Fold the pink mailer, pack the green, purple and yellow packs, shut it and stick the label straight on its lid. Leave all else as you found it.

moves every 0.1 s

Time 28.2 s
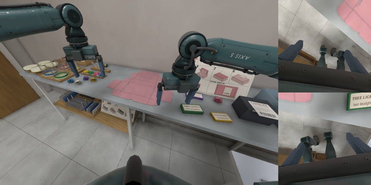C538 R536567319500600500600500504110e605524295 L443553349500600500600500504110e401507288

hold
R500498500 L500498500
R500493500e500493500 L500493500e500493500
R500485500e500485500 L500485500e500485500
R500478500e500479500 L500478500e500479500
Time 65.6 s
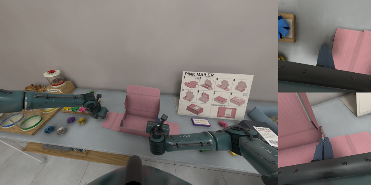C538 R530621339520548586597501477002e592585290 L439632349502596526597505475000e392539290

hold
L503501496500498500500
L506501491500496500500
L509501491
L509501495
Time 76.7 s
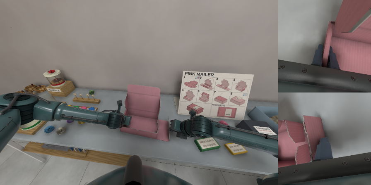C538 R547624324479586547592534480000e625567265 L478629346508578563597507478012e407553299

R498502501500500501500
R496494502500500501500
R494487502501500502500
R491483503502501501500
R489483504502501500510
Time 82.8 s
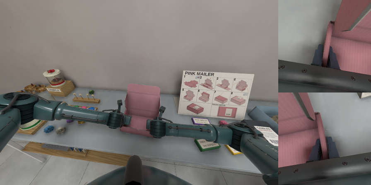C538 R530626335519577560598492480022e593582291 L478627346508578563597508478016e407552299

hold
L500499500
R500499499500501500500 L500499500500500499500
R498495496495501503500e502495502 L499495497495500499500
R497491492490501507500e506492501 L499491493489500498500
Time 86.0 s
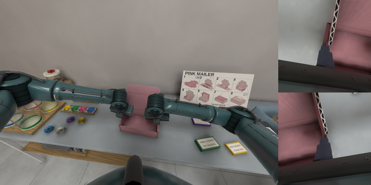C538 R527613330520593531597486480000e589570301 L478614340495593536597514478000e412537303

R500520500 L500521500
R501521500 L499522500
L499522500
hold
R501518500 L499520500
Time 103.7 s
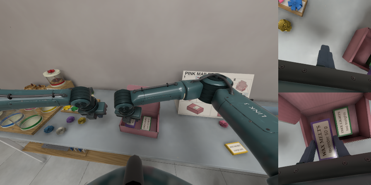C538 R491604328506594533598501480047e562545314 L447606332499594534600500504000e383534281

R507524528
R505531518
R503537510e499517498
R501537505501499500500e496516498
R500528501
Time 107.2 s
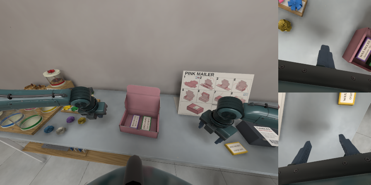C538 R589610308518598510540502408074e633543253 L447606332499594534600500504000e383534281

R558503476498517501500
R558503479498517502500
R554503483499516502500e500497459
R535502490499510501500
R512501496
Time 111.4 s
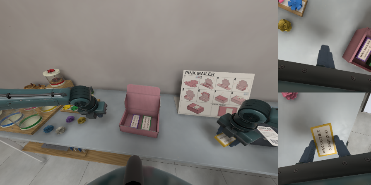C538 R599610304516598507537501407049e635541243 L447605332499594534600500504000e383533281

R440493517500481500500e491502556
R439493518500481500500e485502559
R437493517500481500500e479503561
R436493512500482501500e473502559
R436492508500482501500
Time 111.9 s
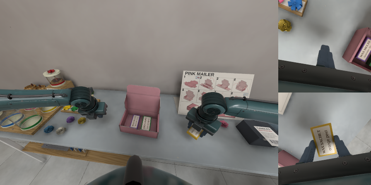C538 R567608313513598512566500425049e626543273 L447606332499594534600500504000e383534281

R437492502500481500500
R438493500500481500500
R439493500500481501500e455498545
R440493502500482501500
R440494507500482500500
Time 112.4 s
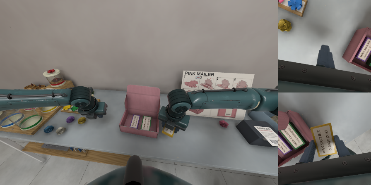C538 R535603313509598515587500451049e604543298 L447606332499594534600500504000e383534281

R441497513500481500500
R444502522500481500500
R451506528500482501500e456501518
R470505520500489501500
R489502508
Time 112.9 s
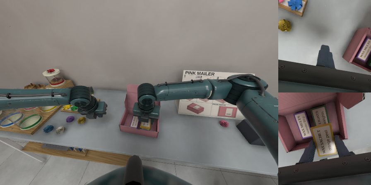C538 R509603323504598517598499479049e581543310 L447605332499594534600500504000e384533281

R499500502500499501500
hold
hold
R502505510 L509502510496504492500
R503511519 L519504521492507484500
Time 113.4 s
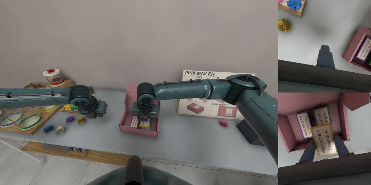C538 R509604325503599517598500480049e581543310 L449605334503595532600497502000e383534281

R503518521500501500500 L524505527490509481500
R502522515 L524504526491509481500
R501525507 L524503526491509480500
R500525502 L524504526491509480500
R500521500 L524504526491510480500
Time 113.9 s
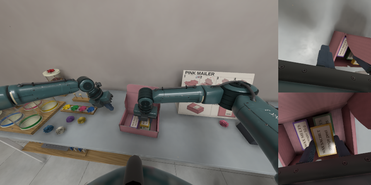C538 R510616332503599517598500479049e580550310 L461607347539591512592462490000e389542287

R500515501 L524504526492510480500
R500512500 L524504526492509481500
R500511500500500500511 L523504526491509481500
R500507500 L521503523492508483500
L518503521494507485500
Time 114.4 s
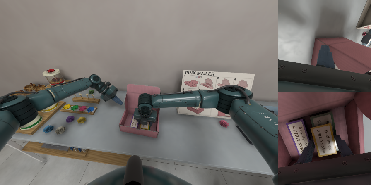C538 R510622332503599517598500479059e579553310 L473610360567573490572432485000e406555298

R500495500 L514503517495505488500
R501482500e502488501 L507502510497502493500
R500472498e501482502
R498474493
R498479486 L499500500
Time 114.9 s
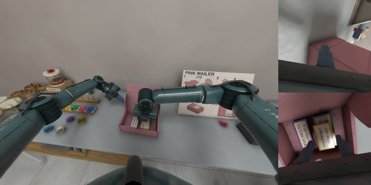C538 R509613331503598517598500479060e580548310 L477611365575564483562423486000e419560303

R499477477
R498469475500495499497
R491457491499480496500
R484449509498465493497
R479444519498458492500
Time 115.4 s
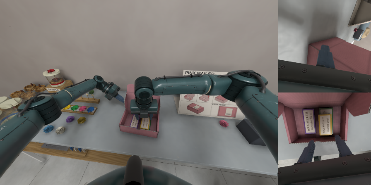C538 R506595325503598517600496506054e578538311 L477611365575564483563423486000e418559303

R479444519498457492497e478465502
R479443518497457493500
R479445521497457492497
R479455530498457492500
R481468540498457492497
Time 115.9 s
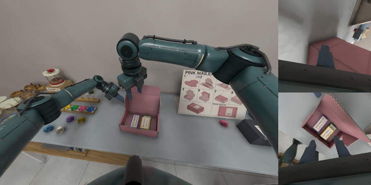C538 R495566336504599517566485573048e565523312 L477610365575564483563423486000e418559303

R485482552498457493500
R490493551498462494497
R496500532500477496500
R499501511501492498497
R501501502
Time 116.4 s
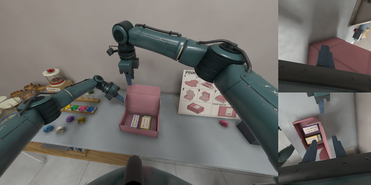C538 R490561355504599516520483597039e553522312 L477610365575564483563423486000e418559303

R501501501501501500497
hold
R500501500500500500497
hold
hold
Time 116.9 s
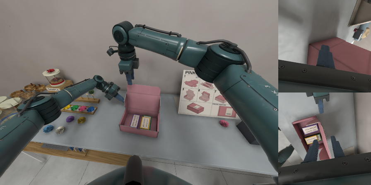C538 R490561355504599517520483596033e553522312 L477610365575564483563423486000e418559303

R500517504502500500493e505505501 L508507497
R501533506505500499485 L515514494500499500500
R501536505510500498500 L519519493
R500528501516500497494 L518519493500499500500
R499518496521499496500 L518517493500499500500e504507499
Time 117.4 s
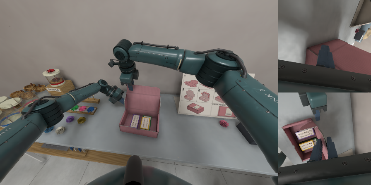C538 R490575356507595530520469593013e556527313 L484617362575564484563423487000e420563302

R499510495523499496494 L516516493500498500500e501505499
R499507498523500495495 L510510494
R501504502524500495500 L503505495
R500504500524500495500 L499501494
R500504498524500495500e488496499 L499501494
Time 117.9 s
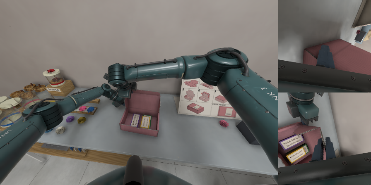C538 R490577355513574566515433572008e556525312 L488621359575564486563423488000e418565301

R500504499524500495500e483495498 L499501495
R500503501524500495500e482501499
R500503502524500495500
R500503503522500496500
R500502502513501498500
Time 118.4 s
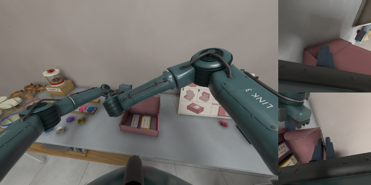C538 R490579354518540590508408539007e547526312 L488621358575564485563423488000e417565301

R500501501504501499505
R500499499493501501500
R500497497483501503512e513492500
R500495496478500504500
R499494494477500505510
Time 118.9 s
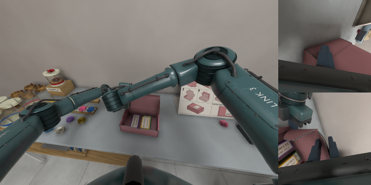C538 R490578353517554582511416553020e551524312 L488622358575564485563423488000e417565300

R498490493477500505500
R498485491476500505513
R497476484476501504500
R496470479477501504519
R498472490479500504500
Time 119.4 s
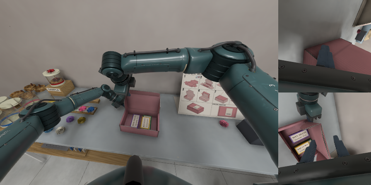C538 R488568346511584552517446583051e556521311 L488622358575564485563423488000e417565300

R502479507481500504500
R504486518482501504500
R504492520483501503500e492500500
R504499521483500503500
R504504521484500503500
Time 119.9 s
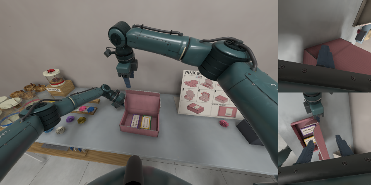C538 R490561354505597522520477595058e554521311 L488622358575564485563423488000e417565301

R503506513490500502500
R501503505497500501500
R500500500
hold
R500501500
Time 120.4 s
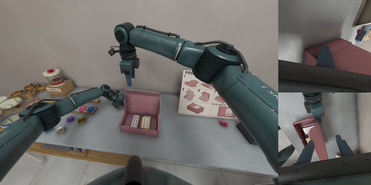C538 R491562357503599513520487597058e551523312 L488622358575564485563423488000e417565300

R498505499500499500500
R497509497500497500500
R497511496
R499511496
R499513491501500500500
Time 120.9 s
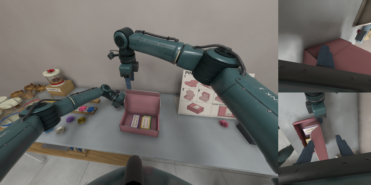C538 R490567355502599514518486597058e552525312 L488622358575564485563423488000e417565300

R498515486502500500500
R497519483503500499500
R497523483504500499500
R497522485504500499500
R498521487504500500500
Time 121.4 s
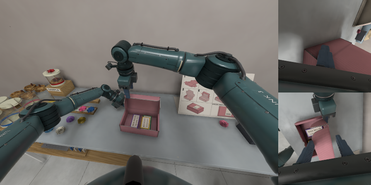C538 R488575347503598519518481597058e556529313 L488622358575564485563423488000e417565301

R497521486504500499500e503506501
R497524483505500499495e501505501
R496526480507500499500e500506501
R497527479509500498490e499508501
R497530482511500498500e496509501
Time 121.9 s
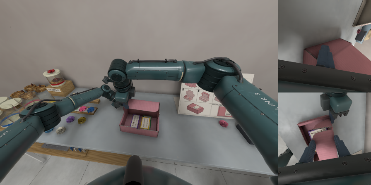C538 R486585338505595530517469594047e557532314 L488622358575564485563423487000e417565301

R498534487512500497494e492510501
R499537493512500497500e491512501
R500538499511500497496e488512500
R501536504511500497500e488513500
R500527504511500498500
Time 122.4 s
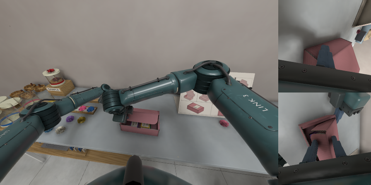C538 R485598332509585551515448584038e552534313 L488621358575564485563423488000e417564300

R500517499510500499500
R500517498508500499500
R500515499
R500514499
R501509500
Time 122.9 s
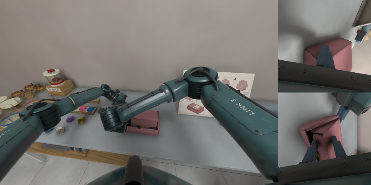C538 R485606330510579560514439578038e547539313 L488621358575564485563423488000e417565301

hold
hold
hold
R500503497495501501514
R499505491489501502528
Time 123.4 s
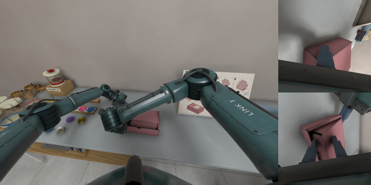C538 R484607328510582556515443581044e548539313 L488621358575564485563423488000e417565301

R499506489486501502500
R499506490485500502521 L498498501
R499510490486500502500 L485486509500499500500
R499514492487500502500 L473474517500498500500
R499516494489500502500 L477479514
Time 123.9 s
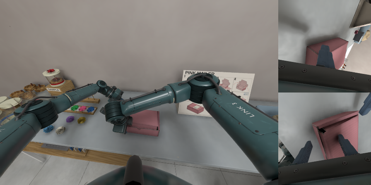C538 R484611324507592538516462591069e552544314 L482616361575564486563423489000e415562301

R499514497492500502500 L491492505
R499511498495500501500
R500508500 L500498501501499501500
R500505500 L494492501504496508500
R500501500 L487484501507494515500
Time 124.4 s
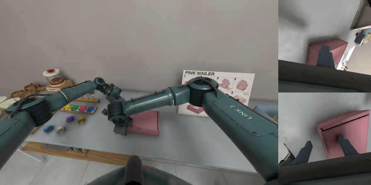C538 R484616323505595530517469594069e553547313 L478612363571570491569429488000e412559300

R500488500 L485480495508493519500
R504477500501500500463e505484501 L486481488508492520500e471461490
R523474497505499500500e521478502 L488484482509492520500e475460489
R543477493510497500500 L490487478509492519500e481461489
R553480493512496499500 L492488476508492519500e488465491
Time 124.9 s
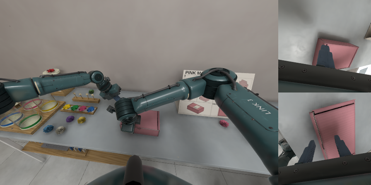C538 R495605321504592539514460591047e561539314 L472603355542590513591459490000e399540295

R554482497512496499500 L492487476508491519500
R552486506512496499500 L492488476508492520500
R552489516513496499500 L492488476508492520500
R550494527512496499500 L493488476508492520500
R551498537512496499500 L493488478508492518500
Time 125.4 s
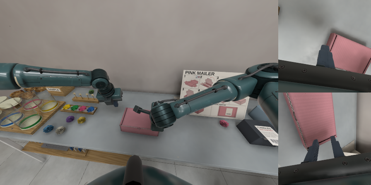C538 R522599329502581559507441580032e589533307 L468596343506595531600493500000e399523293

R556501541512496499500 L496492486506495511500
R563501538512496499500e559502457 L499498495502498504500
R571501531512496499500e562505444
R576502522513496500500e560509432
R577503509513497500500e554517422 L500500500
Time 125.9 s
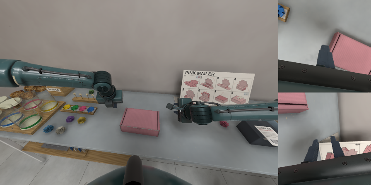C538 R558601344497565576502424565032e620536281 L467595340499594534600500503000e402520294

R574502499513497500500e544520415 L500499500
R567502491512496500500e530518415
R560502487513496500500e519513421
R552502488513496499500e510507437
R544503491512497499500e504503454
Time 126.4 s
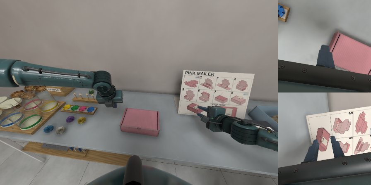C538 R589602340492546588497411546032e635544241 L467595341499594534600500503000e401520294

R527502496507498500500
R510501499
hold
hold
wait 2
R499499500
